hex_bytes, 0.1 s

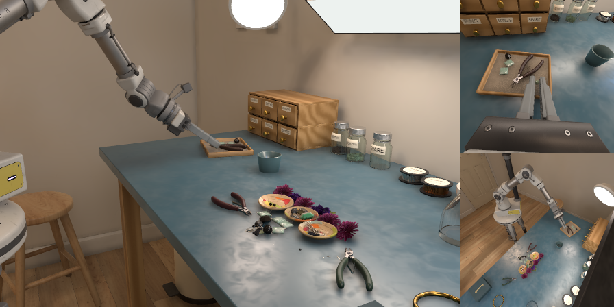R -45 296 1156, 78 60 16, 20 0 -98, 9. Camera 329, 0 27 96, 100 1 0

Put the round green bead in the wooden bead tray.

7E48018137FD80D7FFFFF
